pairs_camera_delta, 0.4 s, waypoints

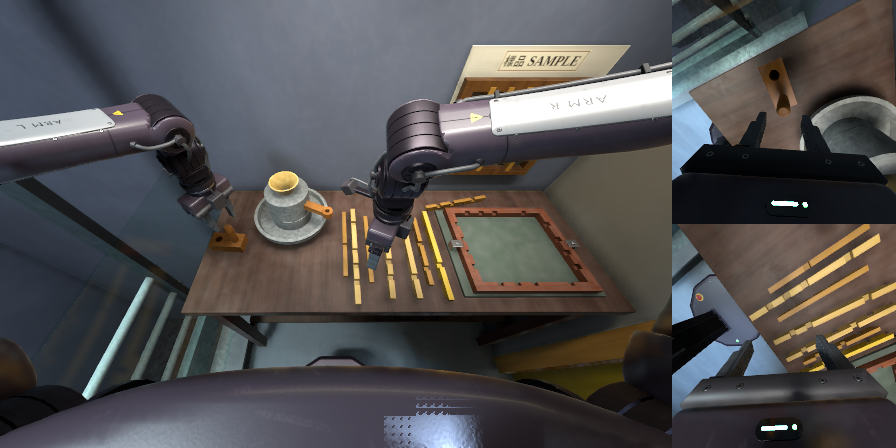R 100 52 510, 0 61 80, 44 -72 54, 90. L -310 -11 616, 0 60 80, 49 -69 53, 50. Base. Head 0 53. Camera 617, 0 -60 -80

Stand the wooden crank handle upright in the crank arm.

R: position x=+0 y=+0 z=+0 | L: position x=-2 y=+17 z=+25 rotation rx=+0.0 ry=+0.0 rz=-0.2 | base forward=+0 left=+0 turn_left=+0.0
